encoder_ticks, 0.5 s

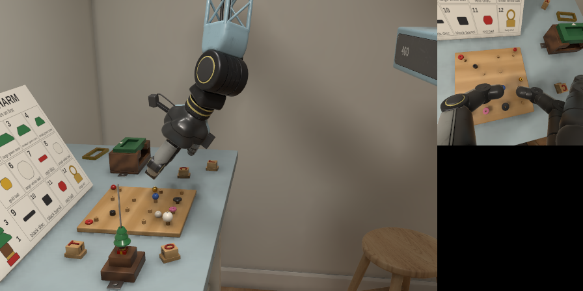R joints 36 57 24 127 26 -41 50, 660 -167 894, 53 -22 -82, -27 -96 8, 21, tips 0 -23 157, 30 124 158, 0 21 160, -30 125 157. Torso joints 679. Base. Camera 482 778 1261, 4 -95 -31, -100 -4 0
2456,2701,2325,3493,2342,1577,2621,21,0,-23,157,30,124,158,0,21,160,-30,125,157,679,0,0,2048

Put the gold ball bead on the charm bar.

2341,2707,2195,3346,2680,1782,2508,21,0,-23,158,30,125,157,0,21,160,-30,126,157,679,0,0,2048
